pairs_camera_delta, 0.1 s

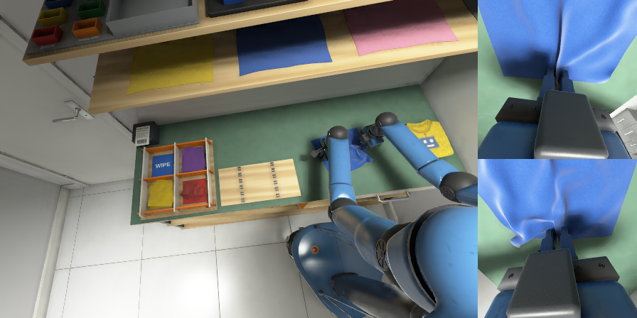R 609 -65 1075, 10 38 92, -26 -88 39, 16. L 418 -10 1075, 11 38 92, 25 88 -40, 16. Base. Camera 1044, -11 -38 -92

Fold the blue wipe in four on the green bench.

R: position x=+2 y=+2 z=+5 rotation rx=-0.1 ry=+0.0 rz=+0.0 grip=-1 | L: position x=+0 y=+1 z=+4 rotation rx=-0.1 ry=+0.0 rz=+0.0 grip=-1 | base forward=+0 left=+0 turn_left=+0.0
